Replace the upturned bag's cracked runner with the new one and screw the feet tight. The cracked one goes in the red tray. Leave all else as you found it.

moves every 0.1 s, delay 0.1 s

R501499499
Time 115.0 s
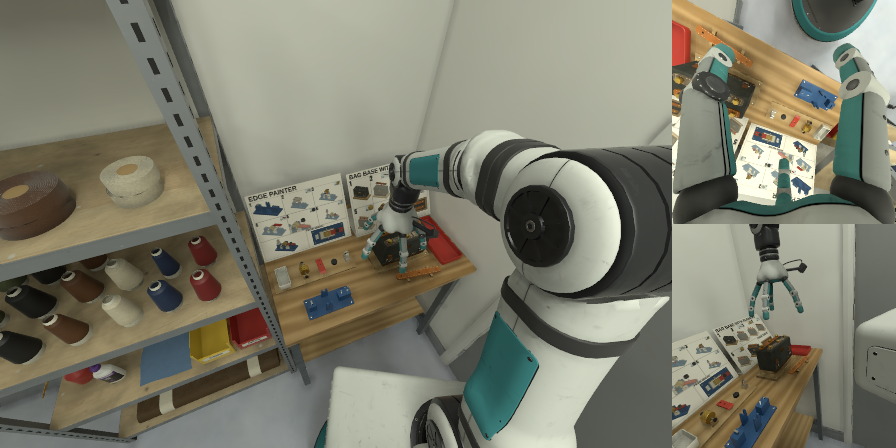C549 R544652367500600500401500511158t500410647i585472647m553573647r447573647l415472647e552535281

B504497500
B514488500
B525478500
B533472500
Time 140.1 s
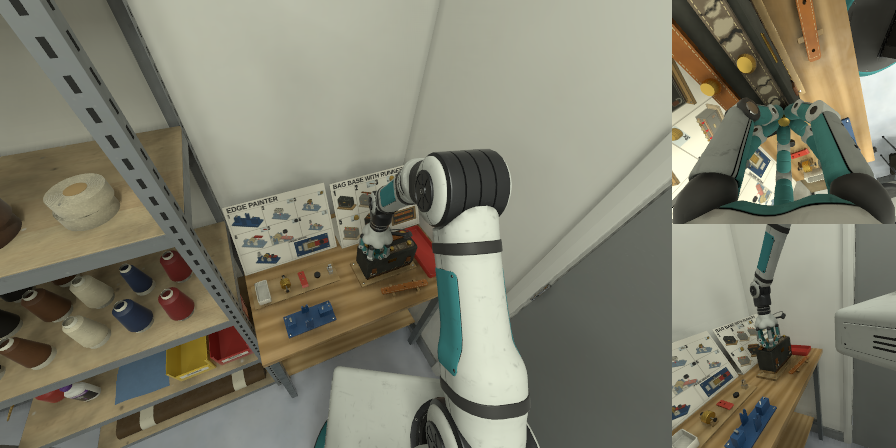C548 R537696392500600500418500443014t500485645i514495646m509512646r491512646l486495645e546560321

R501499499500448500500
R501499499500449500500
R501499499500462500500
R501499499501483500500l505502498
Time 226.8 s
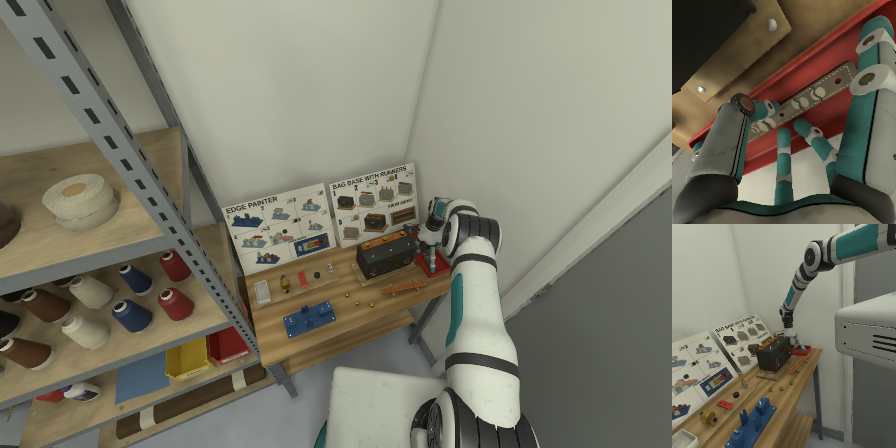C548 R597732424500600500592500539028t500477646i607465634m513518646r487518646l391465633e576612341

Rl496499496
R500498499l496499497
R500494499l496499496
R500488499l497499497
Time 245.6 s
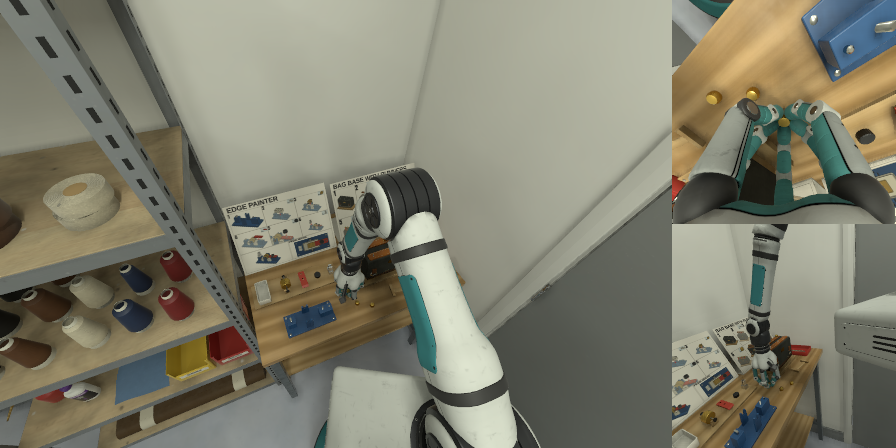C548 R514725372500600501462499592014t500485645i514496646m509512645r491512645l486496646e530572327

R500457499500493500500
R500464499500485500500
R501467499500470500500
R501468500500456499500
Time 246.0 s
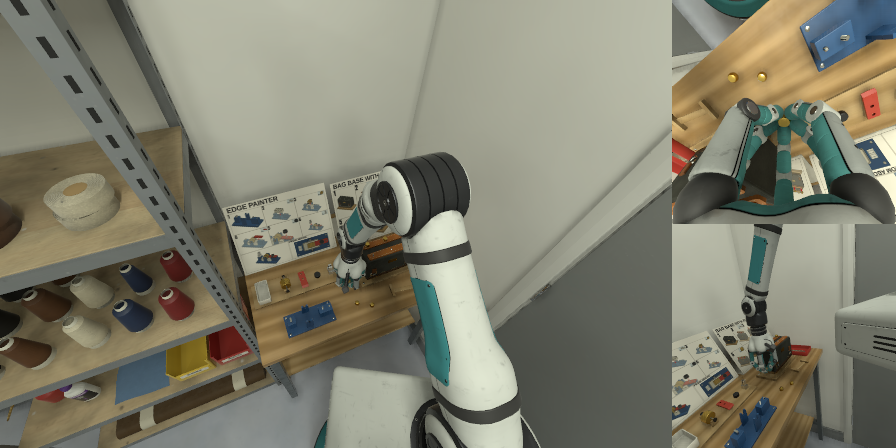C548 R514707372500600501452499587014t500485645i514496646m509512645r491512645l486496646e533559318

R503469501500450499500
R504470502499449500500
R509474506499450500500m498496498l508503496
R513478510500451500500
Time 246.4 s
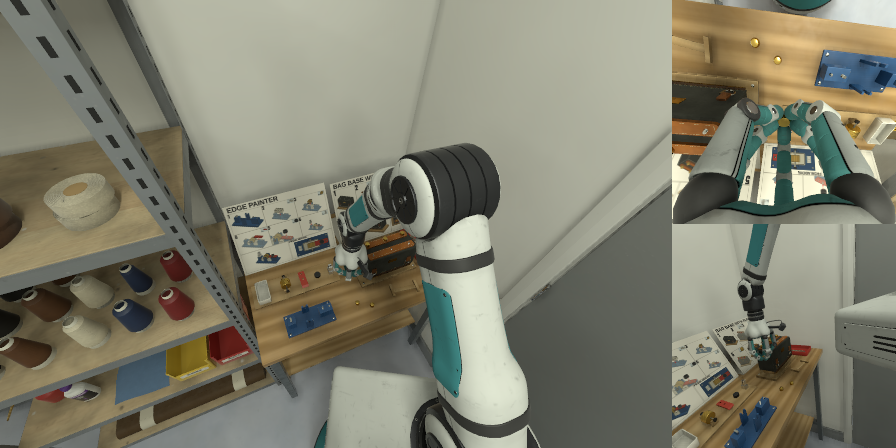C548 R515694372500600500406500535014t500485645i514496646m509512645r491512645l486496646e536552311

R517484513500452500500
R519490515500453500500r502497498
R521495517500454500500t500502499i493502496
R521497517500454500500
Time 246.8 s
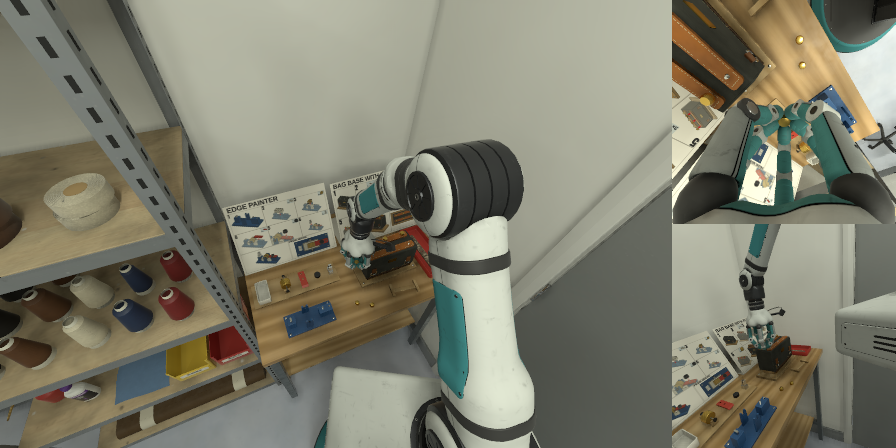C548 R521687378500600500407500463014t500485645i514495646m510512646r491513645l486496646e540550310

R522499516501453500500l508502495
R522500517501453500500
R521502517501455500500m497497498
R519507515500466499500
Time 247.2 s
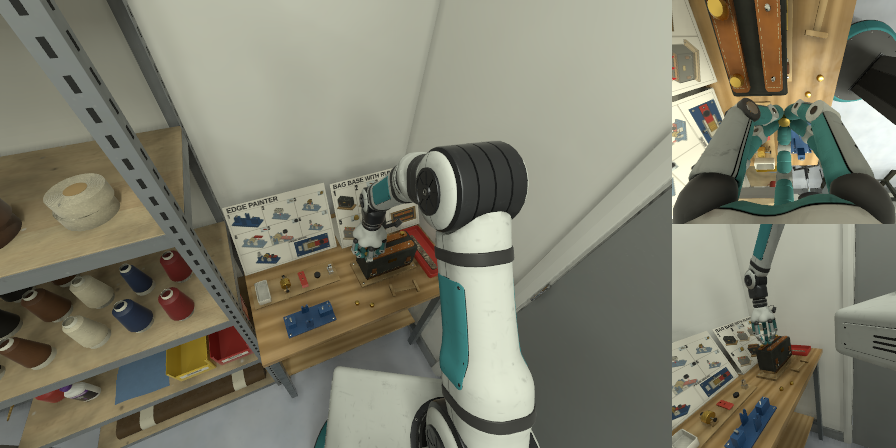C548 R530686386500600500453500412014t500485645i514496646m510512646r491513645l486496646e544553314

R516512512500479499500
R510513507501490500500
R504511502
R501505499
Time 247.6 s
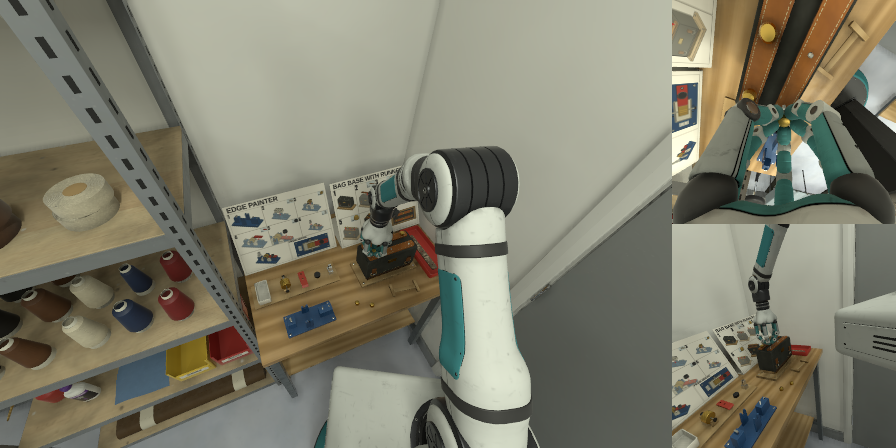C548 R537691392500600500487500401014t500485645i514496646m509512646r491513645l486496646e546557319

hold
R501499498500500500500
hold
hold
R501501500
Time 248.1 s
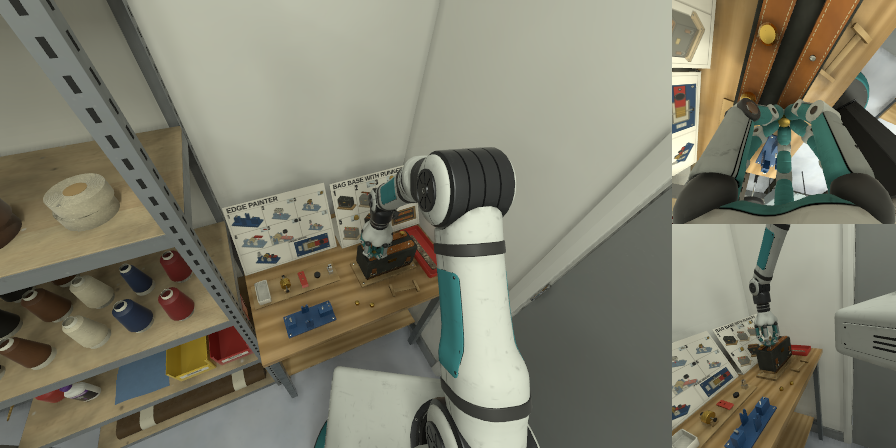C548 R537693392500600500488500401014t500485645i514496646m509512646r491513645l486496646e546558320

R501502500
R501503499
R501503499
R501504499
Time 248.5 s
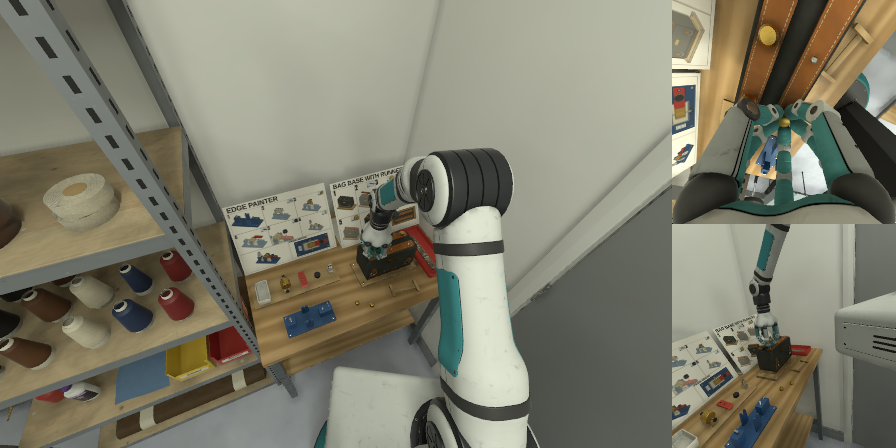C548 R537694392500600500488500401014t500485645i514496646m509512646r491513645l486496646e546559321

R501504499l508501496
hold
Rr502496498
hold
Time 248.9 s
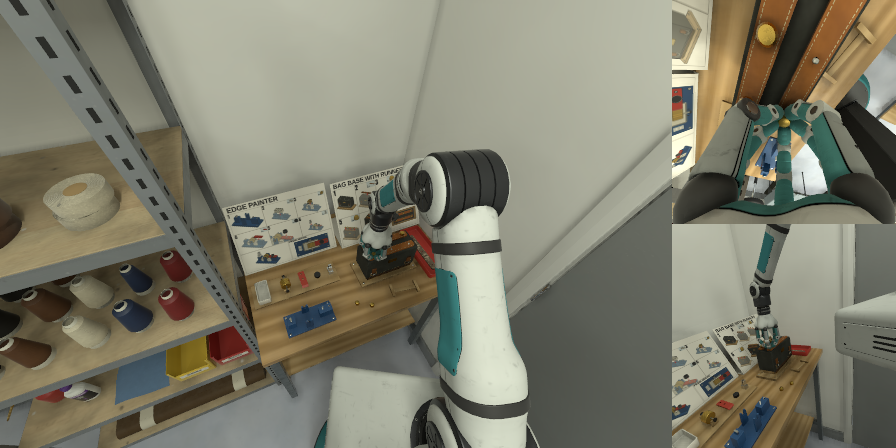C548 R537696392500600500488500401014t500485645i514496646m509512646r491513645l486496646e546560322

hold
R501499499500508500500l508502495
R501499499500518500500
R501499499500532500500
R501499499500544500500l508502496
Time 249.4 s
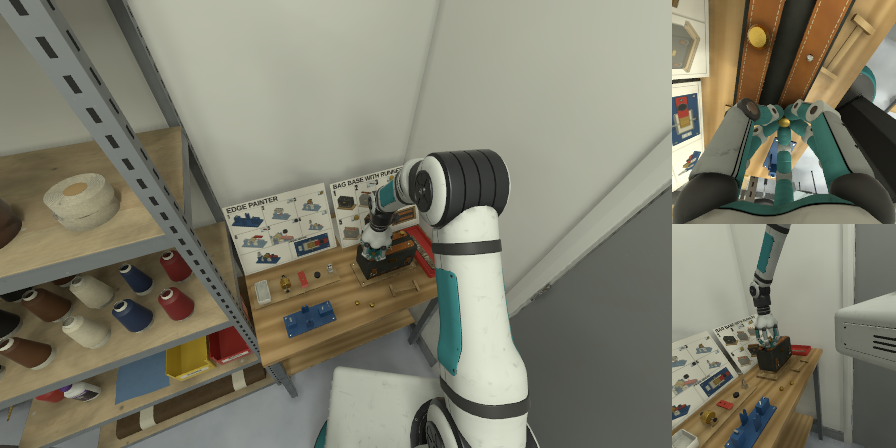C548 R537696392500600500475500403014t500485645i514495646m509512646r491513645l486496645e546560322

R501499499500549500500
R501499499500550500500
R501499499500551500500
R501499499501551500500
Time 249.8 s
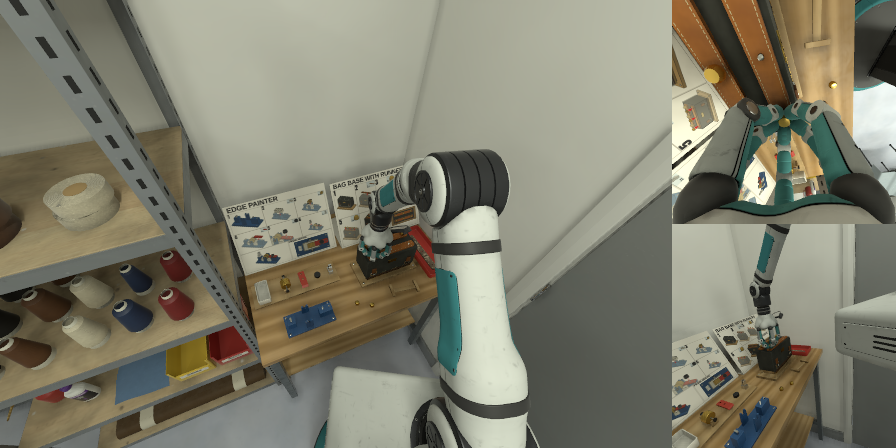C548 R537696392500600500418500443014t500485645i514495646m509512646r491513645l486496645e546560322

R501499499501551500500m496496497
R501499499500551500500l508501496
R501499499500551501500i493503496
R501499499500550500500
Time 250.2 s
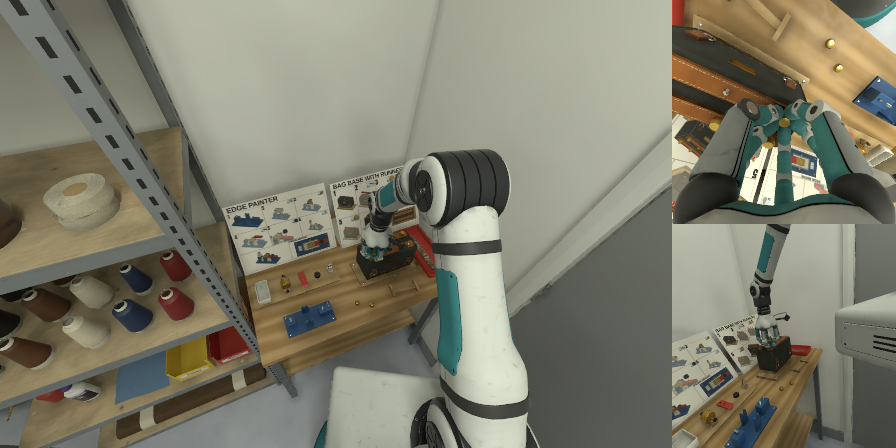C548 R537696392500600500401500516014t500485645i514495646m509512646r491513645l486496645e546560322

R501499499500550500500
R501499499500551500500
R501499499500551500500m496497498
R501499499500551500500
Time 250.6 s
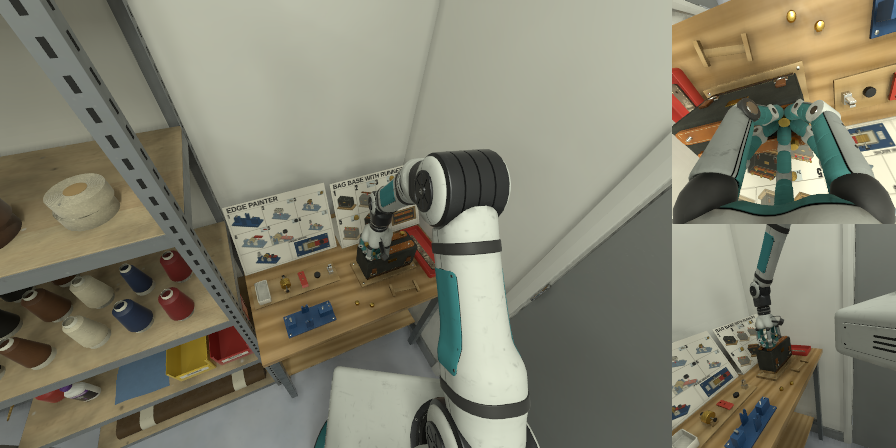C548 R537696392500600500440500580014t500485645i514495646m509512645r491513645l486496645e546560322

R501499499501551500500r501497499
R501499499501550500500
R501499500500550501500l508502496
R501499500500551501500
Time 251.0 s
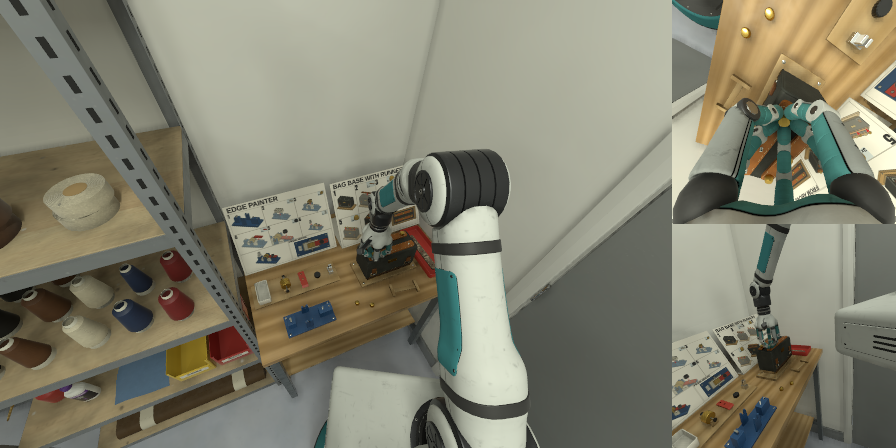C548 R537696392500600500512500599014t500485645i514495646m509512646r491513646l486496646e546560321

R501499499500551500500
R501499499500551500500
R501499499500551500500r502497498
R501499499500551500500
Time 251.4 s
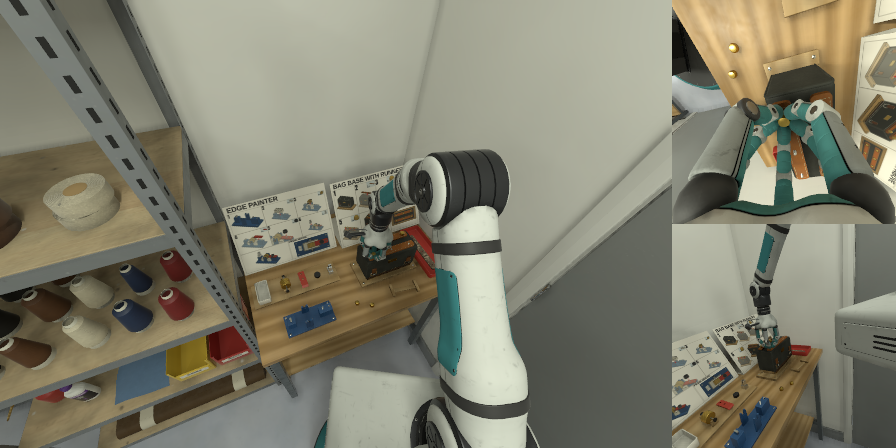C548 R537696392500600500578500562014t500485645i514495646m509512646r491513646l486496646e546560322

R501499499500550500500
R501499499501550500500
R501499499501551500500
R501499499500551500500
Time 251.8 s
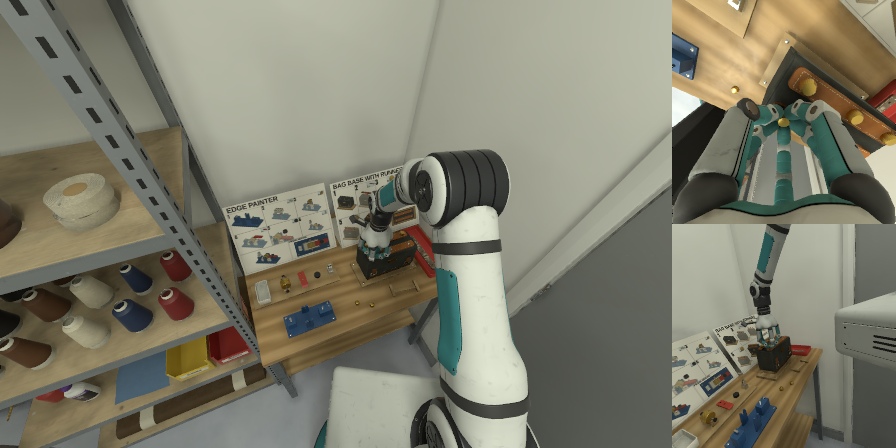C548 R537696392500600500600500491014t500485645i514495646m509512646r491513646l486496646e546560322

R501499499500551500500
R501499499500550500500
R501499499500550500500
R501499499500538500500
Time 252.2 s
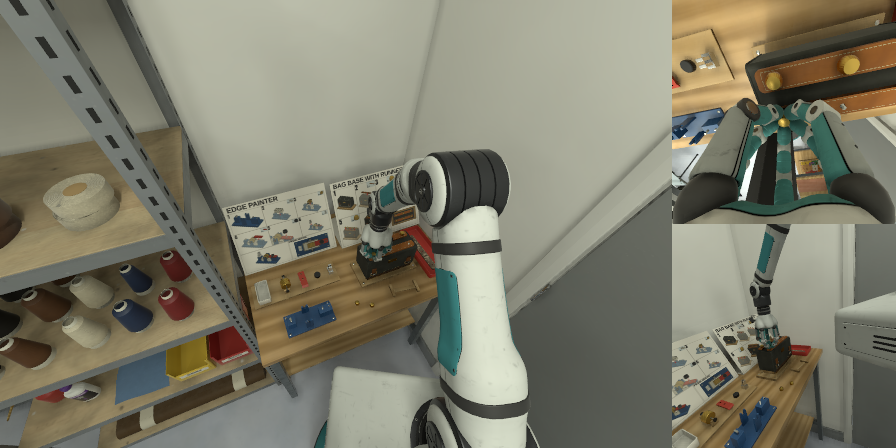C548 R537696392500600500565500424014t500485645i514495646m509512646r491513646l486496646e546560322

R501499499500517500500m497496497l509502495
hold
hold
Rt500501500i496502498m498497499r501497499l506502497
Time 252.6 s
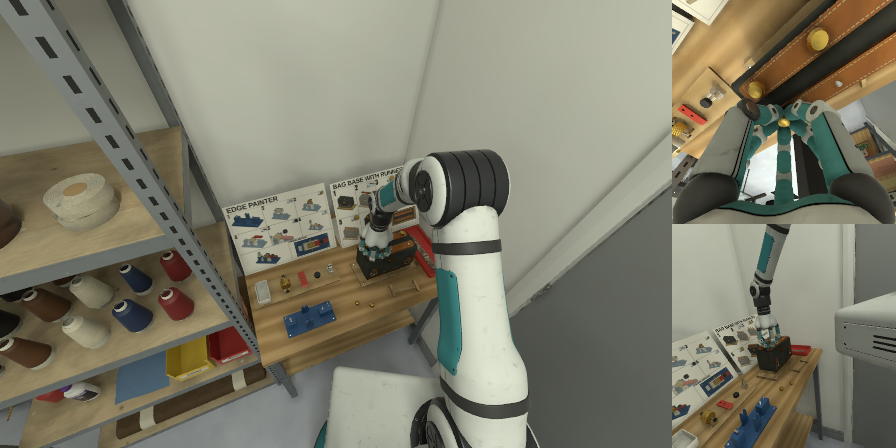C548 R537696392500600500536500407014t500485645i514496646m509512645r491513646l486496646e546560322

R501499499500498500500i499501499m499499500r500499500l502500499
R501499499500492500500t500499500i501500500m500501500r500501500l499500500
R501499499500484500500r500501500
R501499499501470500500t500499500i501499500m501501500r499501500l499500500
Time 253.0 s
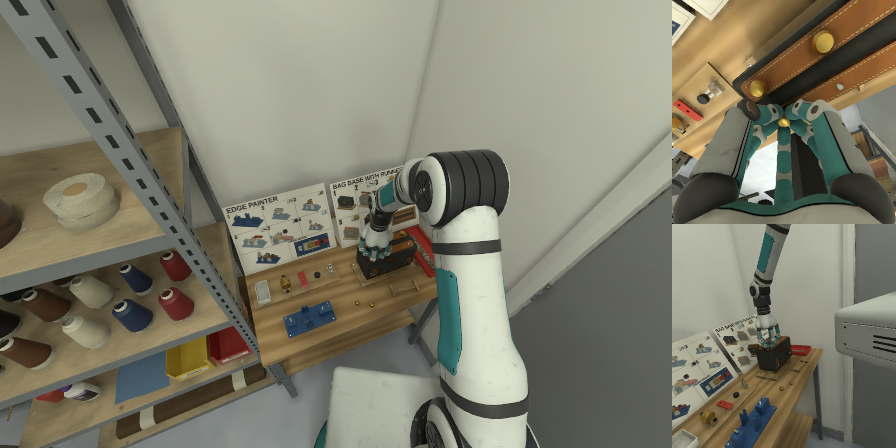C548 R537696392500600500544500410016t500484646i515496646m509513646r490514646l485495646e546560322

R501499498501457500500t500498500m501501500l499500500
R501499498500451500500t500498500i502499500m502501500r499502500l498499500
R501499499500449500500r499501500
R501499499500449500500
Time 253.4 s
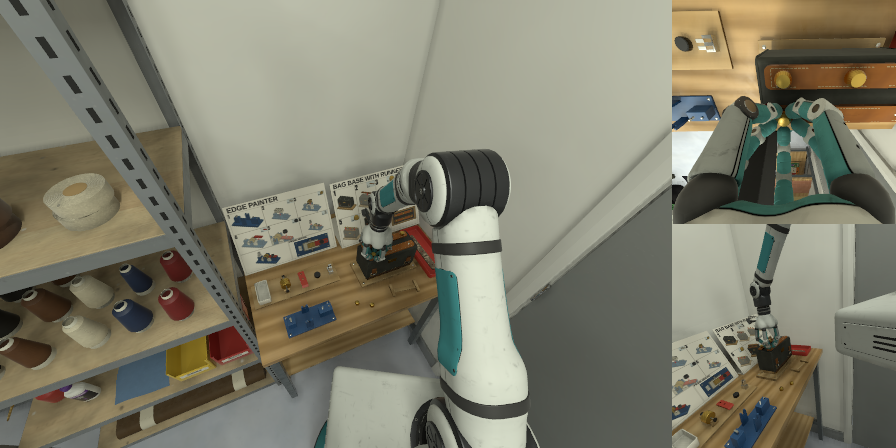C548 R537696392500600500589500455020t500482646i516495646m511514646r489515646l483495646e546560321

R501499499500449500500t500498500i502499500m501501500r499501500l498499500
R501499499500449500500m501502500
R501499499500450500500t500498501i502499501
R501499499500450500500
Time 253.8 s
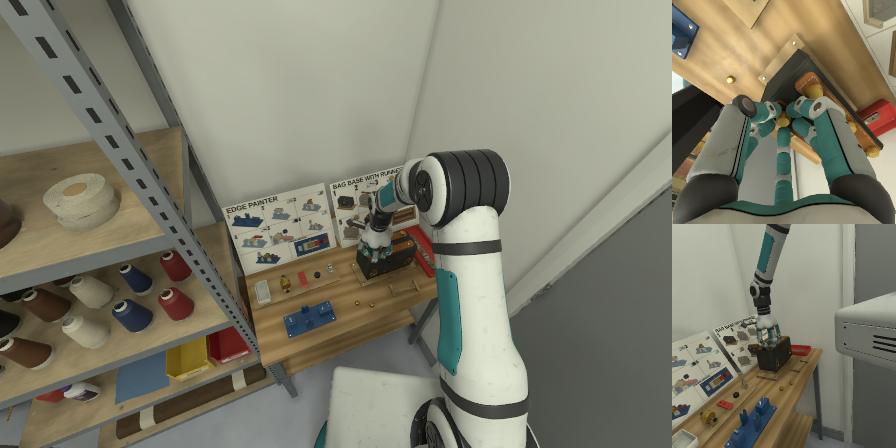C548 R537696392500600500595500530023t500481646i518494646m512516646r488516646l481494646e546560321

R501499499500449500500m500501501
R501499499500449500500i501500500r500501500
R501499499500449500500
R501499499500449500500
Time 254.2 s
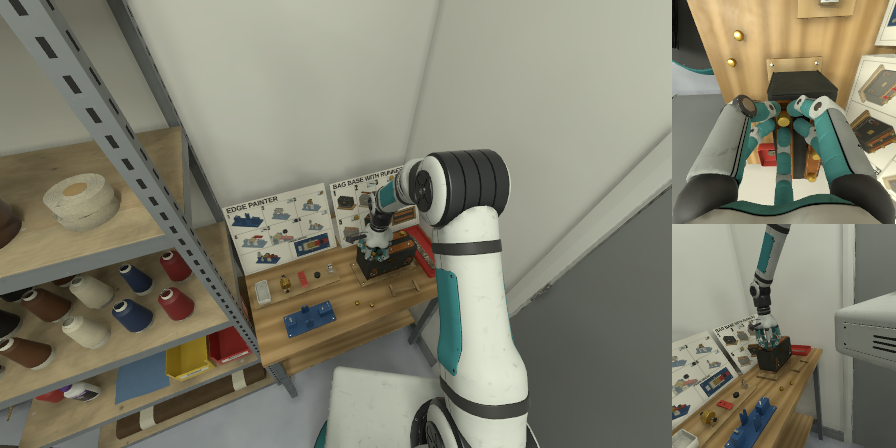C548 R537696392500600500548500588025t500480647i519494647m512517647r488516646l481494646e546560321

R501499499500449500500
R501499499500450500500
R500499499500450500500
R500499499500449500500
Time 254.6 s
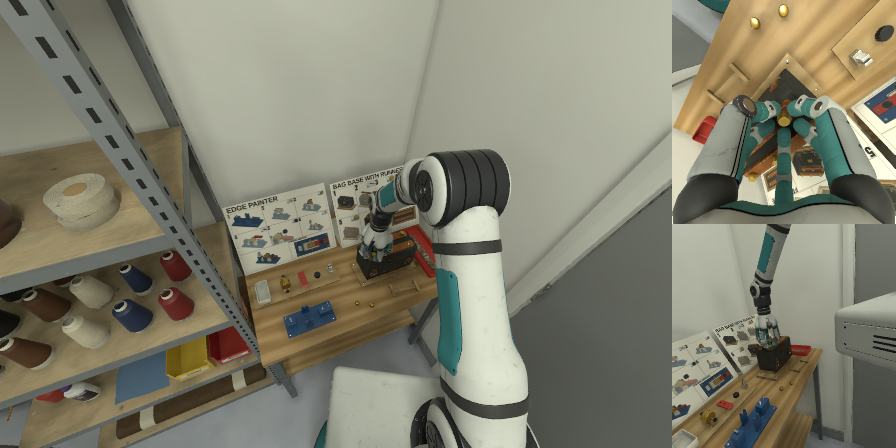C548 R537696392500600500473500596025t500480647i520494646m512517647r488517646l481494646e546560321

R501499498500449500500
R501499498500449500500
R501498499500449500500
R501498499500449500500
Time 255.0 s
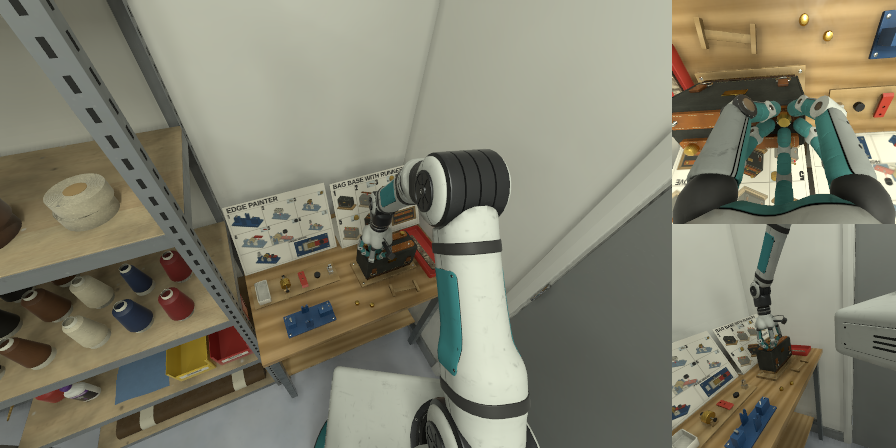C548 R537696392500600500414500550025t500480647i520494646m512517647r488517646l481494646e546560321

R501499499500450500500
R501499499500450500500
R501499499500449500500
R501499499501449500500
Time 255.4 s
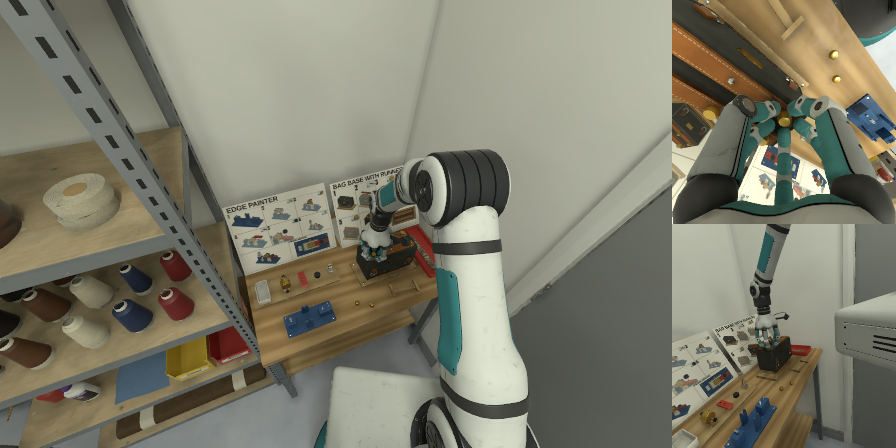C548 R537696392500600500403500476025t500480647i520494646m512517647r488517646l481494646e546560322

R501499499501449500500
R501499498500449500500
R500499499500450500500
R500499499500450500500
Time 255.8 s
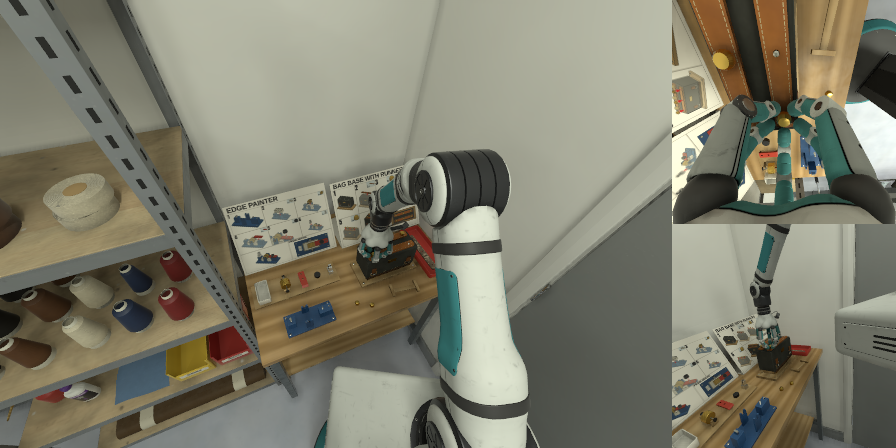C548 R537696392500600500447500415025t500480647i520494646m512517647r488517646l481494646e546560322

R501499499500462500500
R501499499500483500500
hold
hold
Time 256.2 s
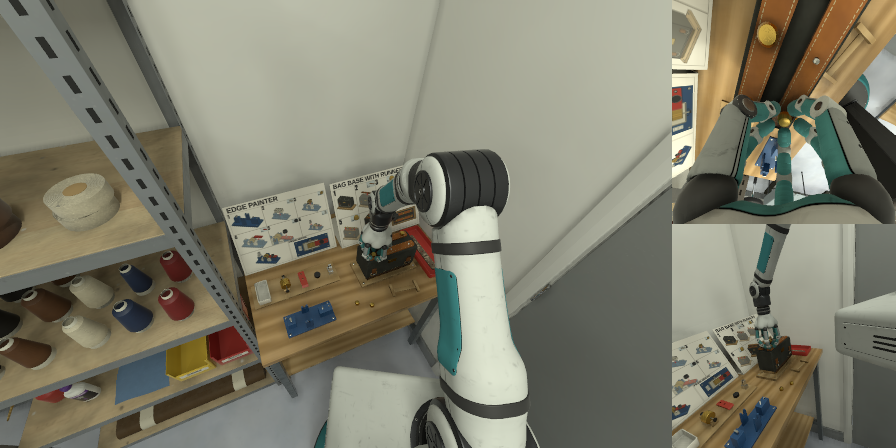C548 R537696392500600500488500401025t500480647i520494646m512517647r488517646l481494646e546560322

R501499498t500502500i498501500m499498500r500499500l501500500
R502499498500501500500t500505500i496501500m497495500r502496500l504501500
Rt500505500i496501500
R501499499501505500500t500505500i495501500m497496499r503496500l504501500
R500499499501523500500t500501500i499501500r501499500l501500500
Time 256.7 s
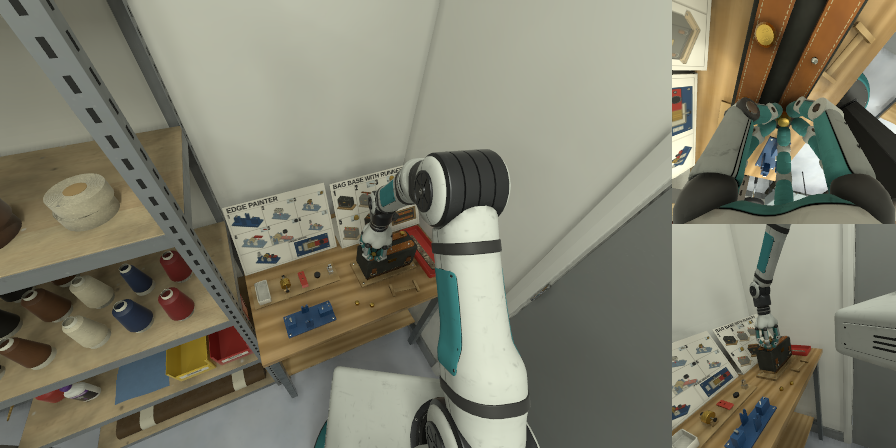C548 R537696392500600500487500401018t500484647i517494647m510514647r489514646l483495646e546560322

R501499499500542501500t500504497i495502497m496495496r503496497l505502497
R501499499500550501500t500505497i494502496m495494496r503495496l506502496
R501499499500551500500t500506497i493502496m494493496r504494496l507502496
R501498499500552500500i494502497l506502497
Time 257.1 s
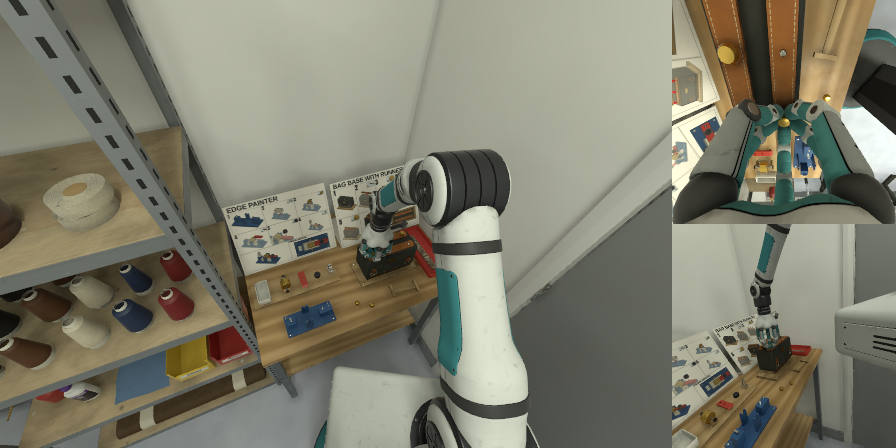C548 R537696392500600500439500421014t500485646i514495646m509512646r491513646l485495645e546560322

R501498499500552500500
R501499499500552500500i495502498
R501499499500552500500
R501499499500552500500
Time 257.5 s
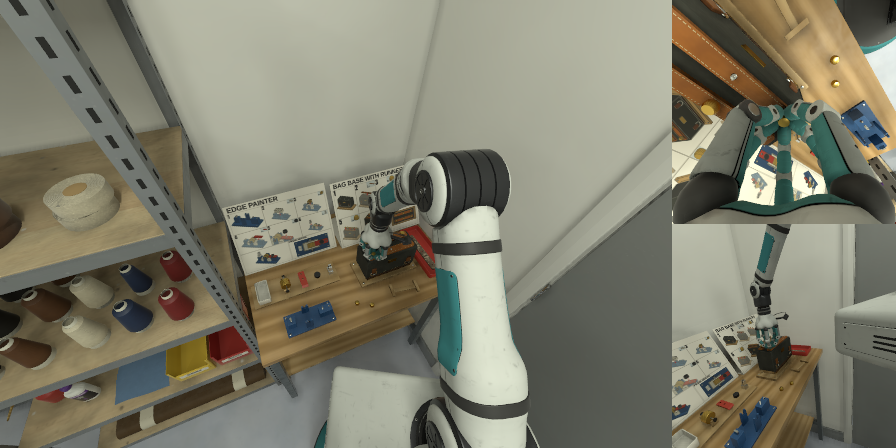C548 R537696392500600500401500487014t500486646i514495646m509512647r491513646l486496645e546560321

R501499499500552500500
R501499499500552500500
R501499499500552500500m493494495r503494497l506501497
R501499499500552500500
